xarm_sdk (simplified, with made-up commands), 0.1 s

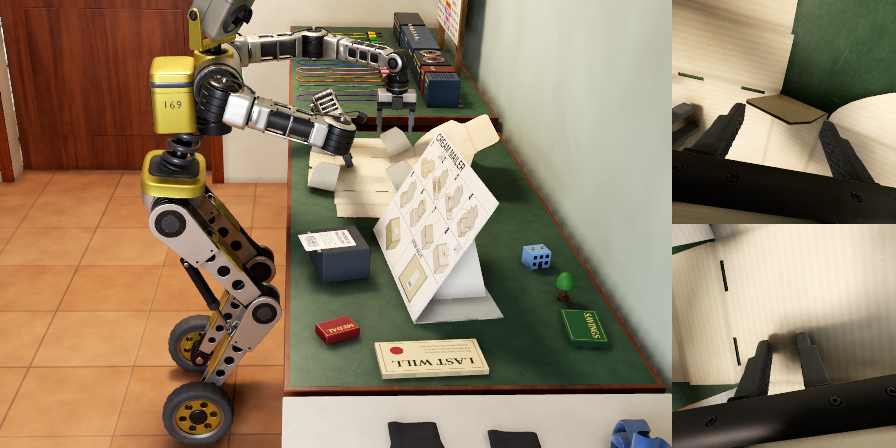R 417 69 20, 37 16 -91, -6 -98 -19, 28. L 560 117 92, 0 0 -100, 99 -13 0, 80. Base. Camera 56 -2137 915, 13 89 -44, 99 -14 3
right.set_servo_cartesian([416.8, 69.1, 20.4, -168.1, -20.8, -7.5])
right.set_gripper_position(216)
left.set_servo_cartesian([560.1, 116.5, 91.8, 179.9, -0.2, 82.4])
left.set_gripper_position(616)
base.move(0.0, 0.0, 0.0)

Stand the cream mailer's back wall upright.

right.set_servo_cartesian([415.6, 69.9, 6.6, -168.1, -20.0, -7.4])
left.set_servo_cartesian([549.2, 118.5, 86.9, 180.0, 0.0, 82.5])
left.set_gripper_position(612)
base.move(0.2, 0.1, 0.0)
